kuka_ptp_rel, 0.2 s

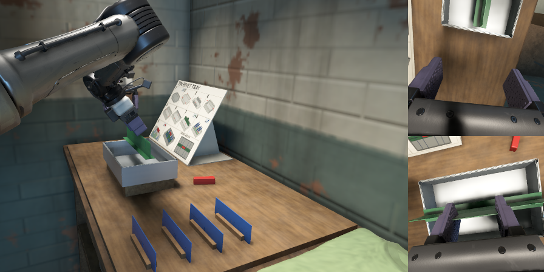R joints 113 3 -119 84 -98 75 109, 609 8 981, 50 -26 -83, -46 -89 0, 55. L joints 90 14 -69 32 92 -104 -97, 700 183 1010, -16 -30 -94, -89 46 0, 94. Torso joints 252. Camera -37 -682 1203, 80 54 -26, 57 -82 3

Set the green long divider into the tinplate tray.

R: PTP_REL {A1 -0.70, A2 -0.16, A3 -0.40, A4 0.02, A5 -0.63, A6 -0.39, A7 0.57}
R: GRIP(45.4)
L: PTP_REL {A1 -0.05, A2 0.07, A3 0.02, A4 0.21, A5 0.03, A6 0.01, A7 0.13}
